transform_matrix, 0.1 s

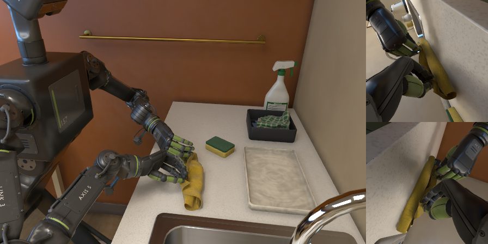R 446 -67 962, 90 -9 -42, 10 100 0, 0, tips 13 45 122, 21 56 126, 4 53 124, -12 50 122, -27 51 109. L 451 68 964, 91 8 -42, -9 100 -1, 0, tips 17 -43 123, 22 -58 126, 4 -57 125, -12 -52 121, -27 -54 109. Base. Camera 538 -699 1483, -12 88 -46, 99 14 0
right matrix: -0.418 0.097 0.903 0.446 0.044 0.995 -0.087 -0.067 -0.907 0.004 -0.420 0.962; gripper: 0.000; thumb: 0.013 0.045 0.122; index: 0.021 0.056 0.126; middle: 0.004 0.053 0.124; ring: -0.012 0.050 0.122; little: -0.027 0.051 0.109
left matrix: -0.413 -0.094 0.906 0.451 -0.044 0.996 0.083 0.068 -0.910 -0.005 -0.415 0.964; gripper: 0.000; thumb: 0.017 -0.043 0.123; index: 0.022 -0.058 0.126; middle: 0.004 -0.057 0.125; ring: -0.012 -0.052 0.121; little: -0.027 -0.054 0.109
base: 0.000 0.000 0.000

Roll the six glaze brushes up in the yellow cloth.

right matrix: -0.418 0.098 0.903 0.442 0.044 0.995 -0.087 -0.066 -0.908 0.003 -0.420 0.962; thumb: 0.016 0.049 0.121; index: 0.020 0.050 0.123; middle: 0.004 0.052 0.125; little: -0.027 0.052 0.109
left matrix: -0.415 -0.094 0.905 0.451 -0.045 0.996 0.083 0.068 -0.909 -0.006 -0.417 0.964; thumb: 0.018 -0.060 0.115; index: 0.020 -0.043 0.120; middle: 0.004 -0.053 0.122
